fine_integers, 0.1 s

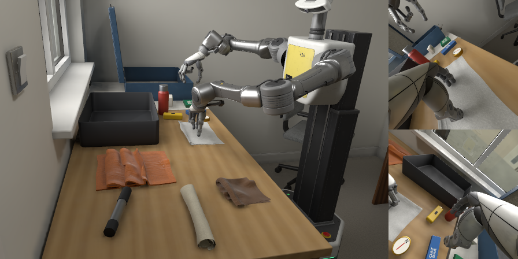R 561 -265 195, -1 0 -100, 100 -2 -1, 59, tips 12 13 134, 26 88 135, 7 89 136, -11 44 71. L 587 -9 20, 1 -2 -100, 4 100 -2, 69, tips 12 -8 134, 26 -94 135, 7 -93 135, -11 -43 71. Base. Camera 963 1309 551, -25 -90 -36, -97 24 5
56150,-26522,19476,-22373,-21932,33,5915,1244,1316,13403,2586,8828,13523,724,8874,13570,-1068,4377,7121,58659,-865,2010,643,31352,-340,6916,1159,-801,13414,2561,-9361,13529,717,-9313,13537,-1081,-4316,7130,0,0,0

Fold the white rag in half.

56147,-26518,19470,-22377,-21933,35,5908,1280,1333,13403,2583,8849,13524,721,8894,13574,-1066,4376,7130,58665,-924,1820,634,31349,-346,6909,1212,-842,13341,2556,-9311,13528,713,-9332,13539,-1083,-4315,7139,0,22,1
